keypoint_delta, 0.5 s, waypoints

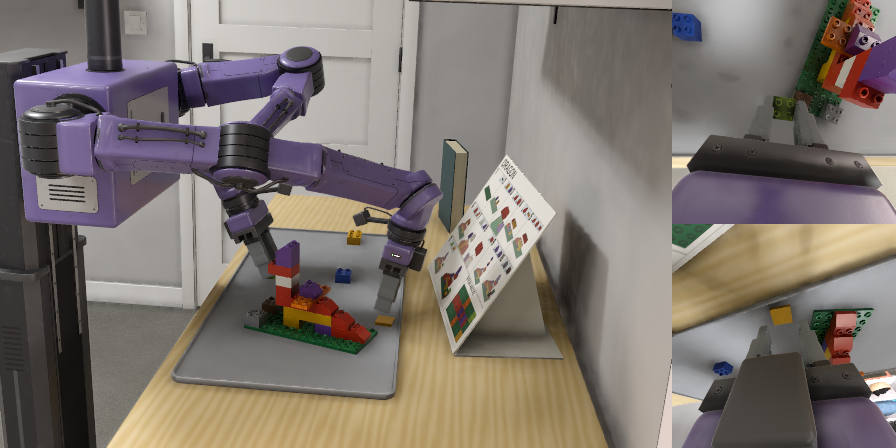R 111 601 1416, -20 98 6, -26 0 -96, 42. L -106 568 1478, 41 91 -9, -24 1 -97, 31. Base. Camera 655, 1 31 95, 100 -3 0

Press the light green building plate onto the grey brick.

R500500500500501499501501499 L477522423498500513490500451 B500500500
